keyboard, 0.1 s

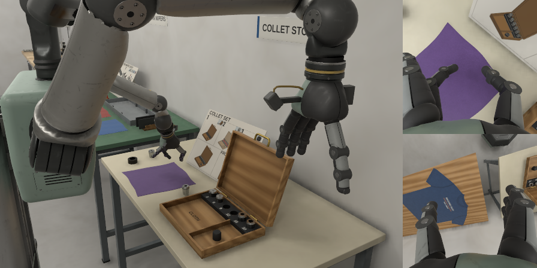R 190 261 573, 0 100 0, -32 0 95, 126, tips 0 -75 145, 23 74 147, 0 74 147, -23 74 147. L -129 697 1607, 16 90 40, 92 1 -39, 45, tips 0 32 145, 23 -100 132, 0 -30 146, -23 -103 129. Base. Camera 788, 0 34 94, 100 1 0

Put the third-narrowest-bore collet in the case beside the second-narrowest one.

L> a14 w20 q1
